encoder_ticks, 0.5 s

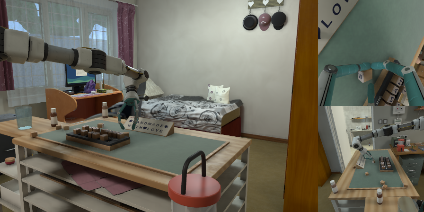R joints 71 64 -87 28 -102 109 -4, 313 -711 59, -63 6 -78, -63 56 55, 26, tips 0 -7 200, 5 4 200, -39 22 200. Torso joints 522. Base. Camera -1010 -601 398, 97 -18 -17, -19 -98 0
2851,2781,1061,2365,884,3284,2007,26,0,-7,200,5,4,200,-39,22,200,522,0,0,2048

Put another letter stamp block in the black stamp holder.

2805,2772,1069,2381,910,3257,2038,25,0,-7,199,6,3,199,-39,22,200,522,0,0,2048
